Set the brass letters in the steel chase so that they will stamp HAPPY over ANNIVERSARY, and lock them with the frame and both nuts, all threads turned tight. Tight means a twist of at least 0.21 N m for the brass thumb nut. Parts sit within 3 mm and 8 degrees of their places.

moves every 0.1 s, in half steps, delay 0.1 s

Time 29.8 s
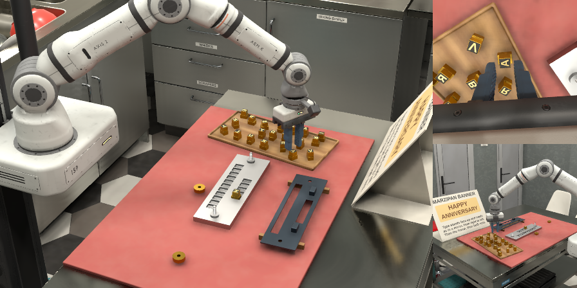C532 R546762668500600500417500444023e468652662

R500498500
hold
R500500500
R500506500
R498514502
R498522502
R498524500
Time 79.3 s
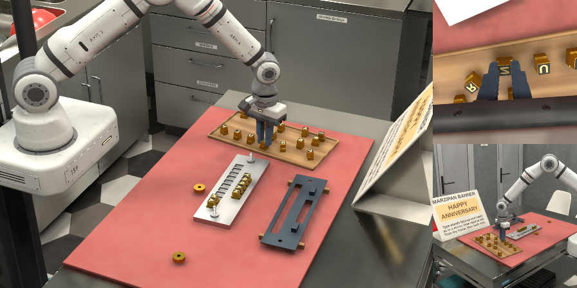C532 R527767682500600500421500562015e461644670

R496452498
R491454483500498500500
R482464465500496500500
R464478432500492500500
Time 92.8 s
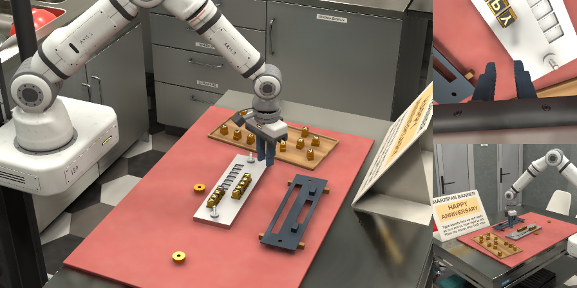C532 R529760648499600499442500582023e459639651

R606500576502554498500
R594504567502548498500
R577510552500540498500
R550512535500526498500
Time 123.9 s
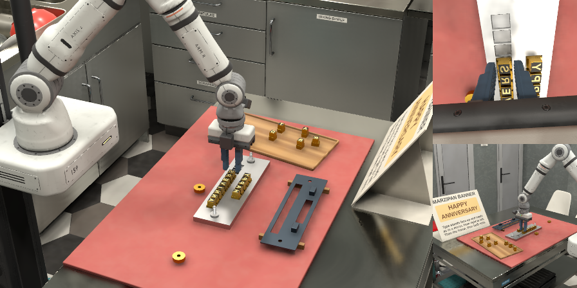C532 R505762643500600500594500465023e449629648

R564486568500448500500
R583494587500434500500
R591498595500426500500
R595500597500424500500
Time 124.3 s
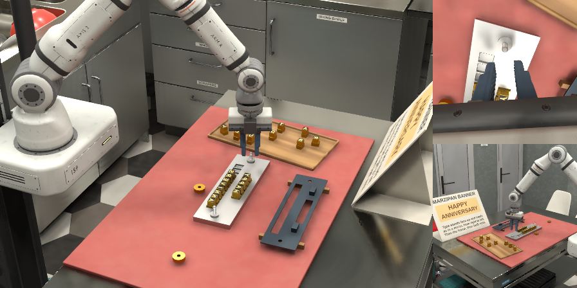C532 R519760658500600500600500503023e453632655

R595500597500424500500
R593500597500424500500
R593500597500424500500
R593500597500424500500
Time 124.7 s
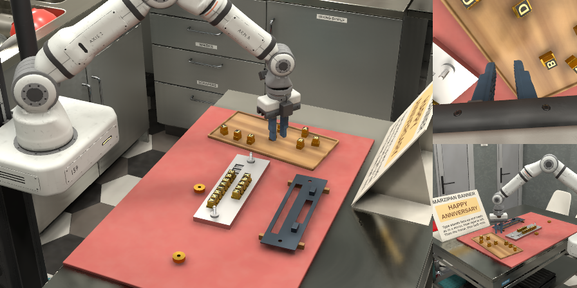C532 R538760679499600500583501556023e463644666

R587504589500430498500
R570510572500444498500
R549512551500460500500
R527512526500478500500
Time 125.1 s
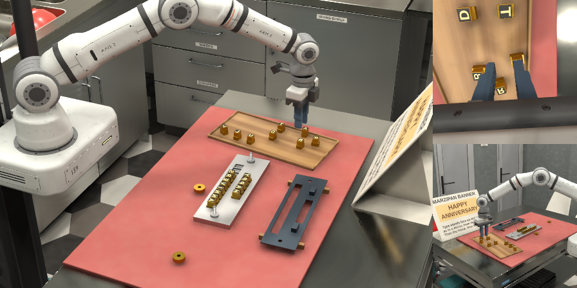C532 R555761696499600499550501587023e471662676

R510510509
R502504500
hold
hold
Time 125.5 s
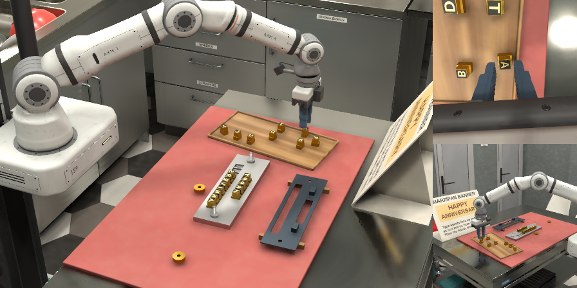C532 R557763698500600500544501590023e474668677

hold
R498508500
R500516500
R500524500
R500524500
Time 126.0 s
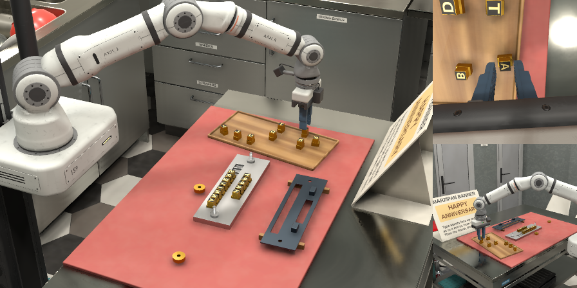C532 R557764698500600500544501590023e474669678

R500518500
R500510500
hold
hold
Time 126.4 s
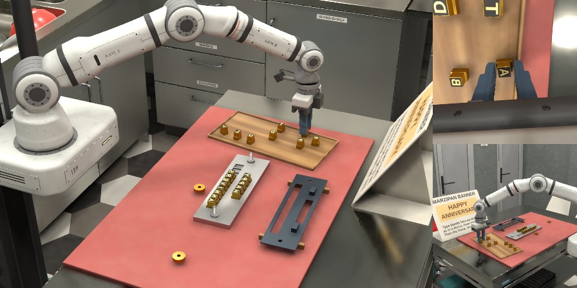C532 R557768698500600500544501590023e475671678

R500500500500500500489
hold
hold
hold
R498498500500500500494
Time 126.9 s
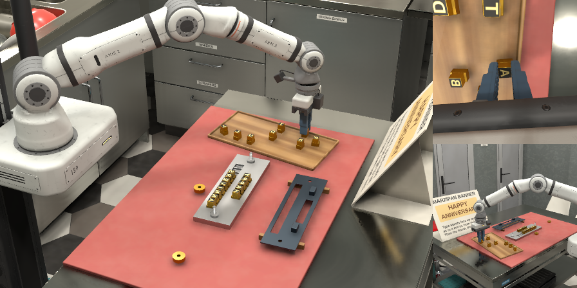C532 R557768698500600500544501590016e475671678

hold
hold
hold
R500488500
R500476500
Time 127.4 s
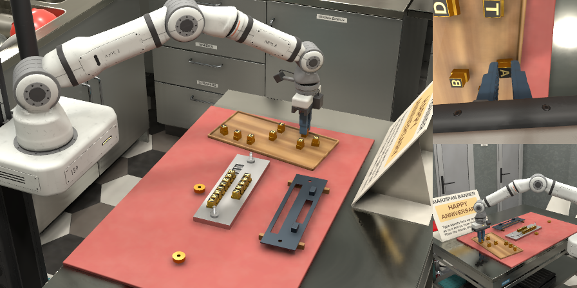C532 R557768698500600500544501590015e475671678

R500460500
R496452498500502500500
R483454485500512500500
R466464468500528500500
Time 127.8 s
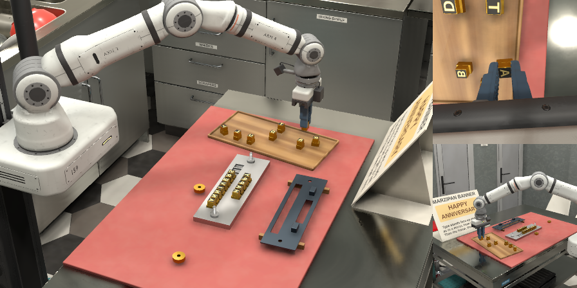C532 R557761698500600500545500589015e473667677

R441478443502548500500
R420490421502566500500
R407498409500576500500
R403498406500580500500
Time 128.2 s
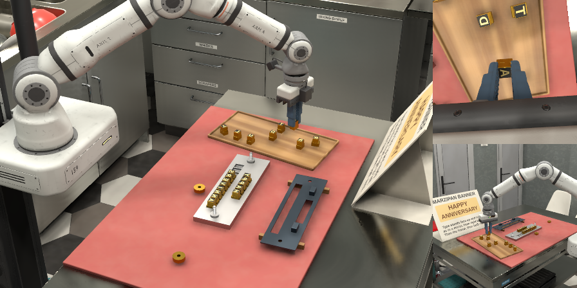C532 R543756684500600501576500565015e464647669

R401500406500580500500
R401498404500580502500
R401498402500582502500
R405500407500580500500
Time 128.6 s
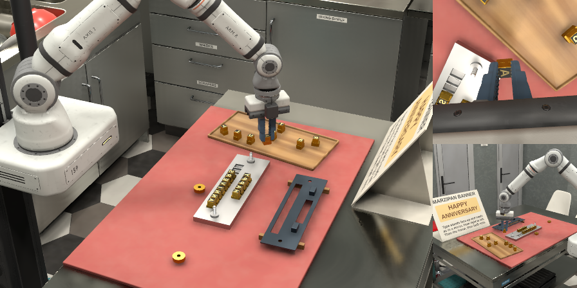C532 R526756667500600500598500520015e456636661

R416506417500570500500
R432510434500556502500
R458520460498536502500
R481528481498518500500
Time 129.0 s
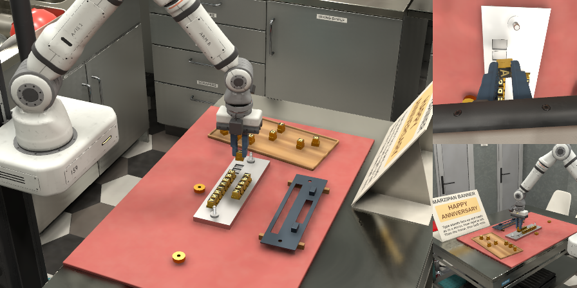C532 R508757650500600501595500470015e447627652

R494528494
R498522498
R500512500
hold
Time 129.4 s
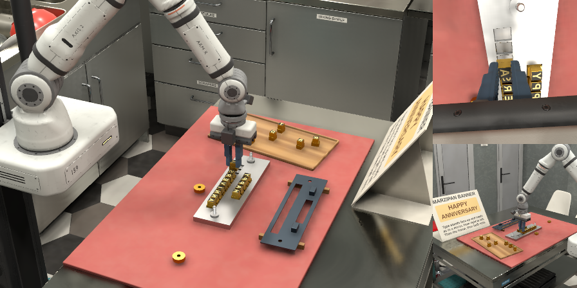C532 R505763647500600500592500462015e449629651

hold
hold
R500502500
R500506498
R500510498
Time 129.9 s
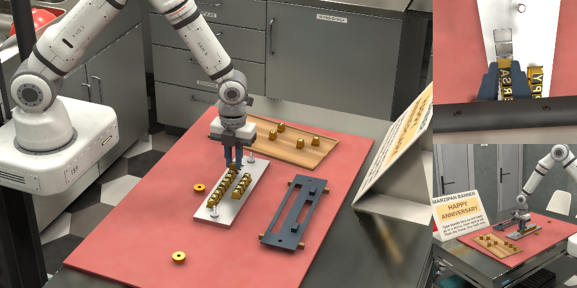C532 R505764647500600500593500462015e450630651

R500512500
R500512500
R500512500
hold
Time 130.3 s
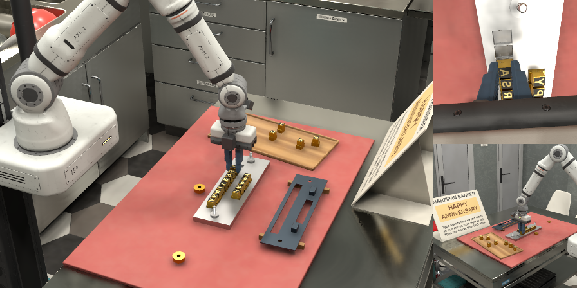C532 R505766647500600500593500462015e451631651

hold
R500502500500500500510
R500502500500500500508
hold
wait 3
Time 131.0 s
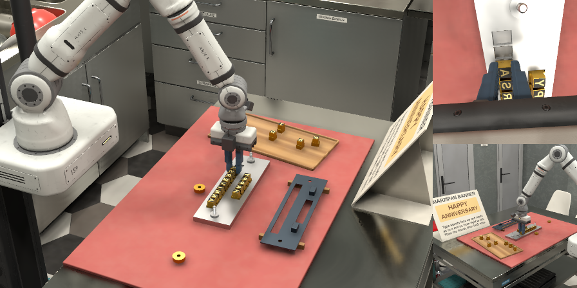C532 R505767647500600500593500462022e452632651

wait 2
R498498500
R498490500
R500480502
R510468507
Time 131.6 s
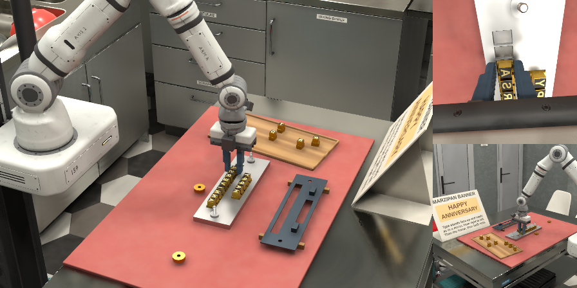C532 R505767647500600500593500462023e452631651

R523464515
R552472535500498500500
R583484555
R608496570500498502500
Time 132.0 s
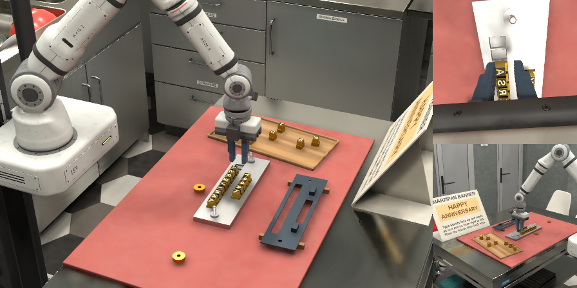C532 R510760650500600500593499463023e450630653

R618500577500496500500
R620500579
R620498579500496498500
R620500579
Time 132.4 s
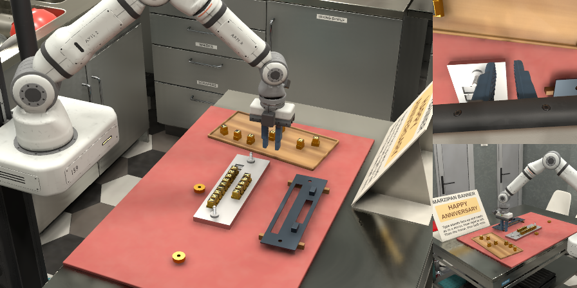C532 R534760666500600500594500465023e462642661

R616502577
R600506566502498500500
R579512551502496498500
R546514529500498498500
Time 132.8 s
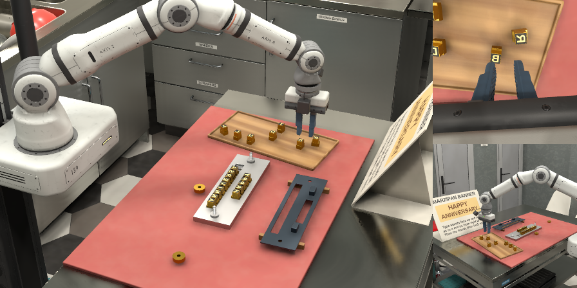C532 R557760681499600500594501466023e473664669

R519512513
R504506504
hold
hold
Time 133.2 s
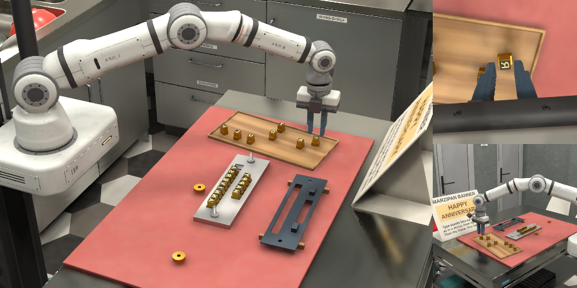C532 R564763685500600500594500467023e477673671

R500508498500498500500
R500516498500496500500
R500524498
R500526500
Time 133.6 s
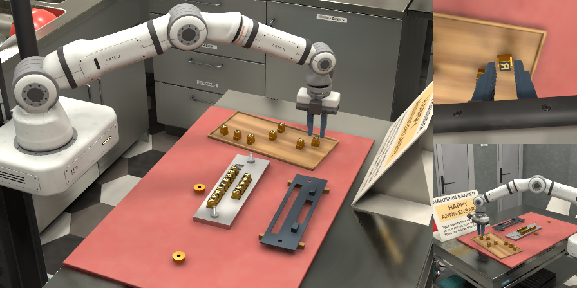C532 R564764685500600500595500469023e477674671

R498518500
R500508500
R500502500
R500502500500500500489
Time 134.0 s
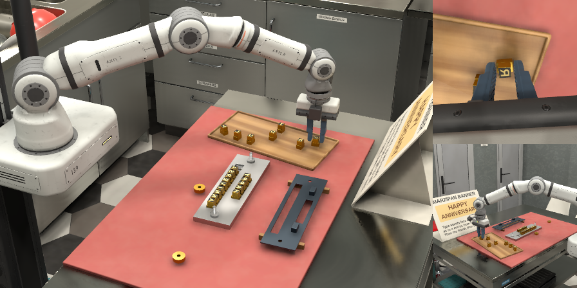C532 R564768685500600500595500469023e478676671

hold
hold
hold
R500498500500500500494
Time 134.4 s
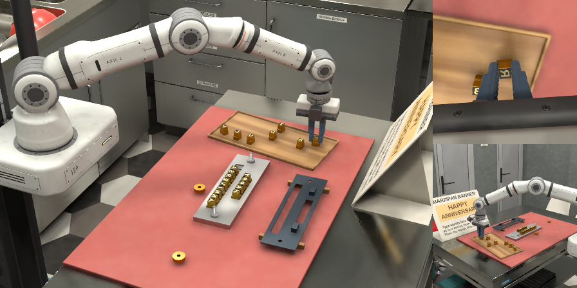C532 R564768685500600500595500469015e478677671

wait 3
R498486500
R498472500
R498458500
R494452498
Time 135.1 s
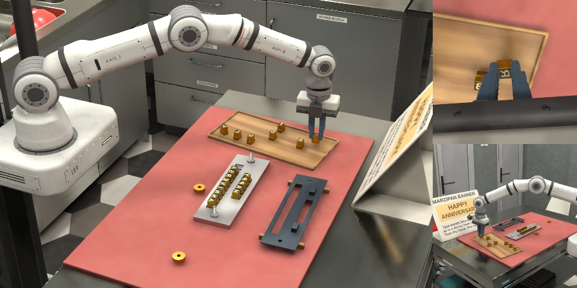C532 R564763685500600500595500469015e477674671

R475456485
R448466469
R415480449500502500500
R391492436500504500500
